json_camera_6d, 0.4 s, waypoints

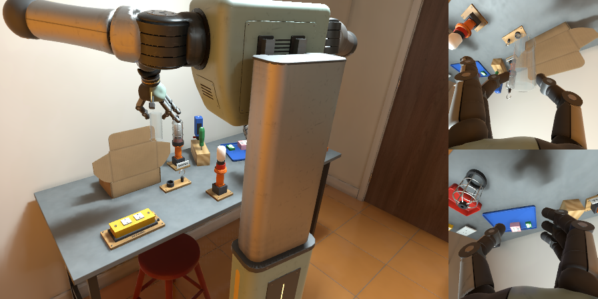R 149 -71 1414, -15 63 76, -97 7 -25, 60, tips 0 -39 145, 23 38 146, 0 38 147, -23 38 147. L -252 -125 1094, -8 66 74, -99 0 -11, 40, tips 0 29 145, 23 -83 144, 0 -28 146, -23 -83 144. Camera 1518, 5 -90 -43
{"right": {"position": [0.149, -0.071, 1.414], "rotation": [0.206, 0.770, -0.603, -0.967, 0.065, -0.248], "gripper": 0.060, "thumb": [0.000, -0.039, 0.145], "index": [0.023, 0.038, 0.146], "middle": [0.000, 0.038, 0.147], "ring": [-0.023, 0.038, 0.147]}, "left": {"position": [-0.252, -0.125, 1.094], "rotation": [0.074, 0.748, -0.659, -0.994, 0.004, -0.106], "gripper": 0.040, "thumb": [0.000, 0.029, 0.145], "index": [0.023, -0.083, 0.144], "middle": [0.000, -0.028, 0.146], "ring": [-0.023, -0.083, 0.144]}}

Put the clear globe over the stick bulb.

{"right": {"position": [0.149, -0.070, 1.415], "rotation": [0.206, 0.771, -0.603, -0.967, 0.065, -0.248], "gripper": 0.061, "thumb": [0.000, -0.040, 0.145], "index": [0.023, 0.037, 0.146], "middle": [0.000, 0.039, 0.146], "ring": [-0.023, 0.037, 0.147]}, "left": {"position": [-0.121, -0.117, 1.153], "rotation": [-0.100, 0.763, -0.638, -0.995, -0.072, 0.070], "gripper": 0.026, "thumb": [0.000, 0.013, 0.141], "index": [0.023, -0.088, 0.140], "middle": [0.000, -0.005, 0.139], "ring": [-0.023, -0.088, 0.140]}}
